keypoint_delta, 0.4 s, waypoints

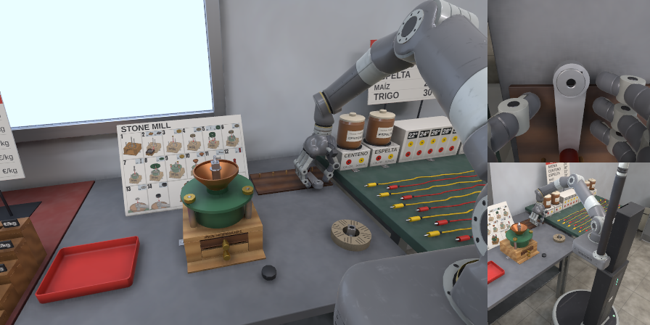R 249 498 868, -6 100 -2, -99 -6 -16, 58, tips 0 -44 176, 30 37 178, 0 37 178, -30 37 178. Base. Camera 533, -1 44 90, 100 3 0

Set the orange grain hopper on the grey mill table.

R498443499570505510430495488t500465500i500538500m500539500r500539500 B500500500
